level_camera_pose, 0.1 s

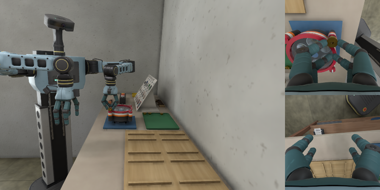R -307 260 634, 2 100 -1, -1 1 100, 87, tips 19 -52 131, 19 52 131, -19 52 131, -19 -52 131. L -181 297 922, 0 100 0, -100 0 -9, 20, tips 19 17 130, 19 -18 131, -19 -6 126, -19 6 126. Base. Camera 422, 1 23 97, 100 -5 0
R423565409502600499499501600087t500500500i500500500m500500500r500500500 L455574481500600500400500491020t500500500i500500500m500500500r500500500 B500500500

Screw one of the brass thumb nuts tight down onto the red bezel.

R423565408502600499499501600088 L458574479500600500419500558005t500488496i500519492m500505498r500495498
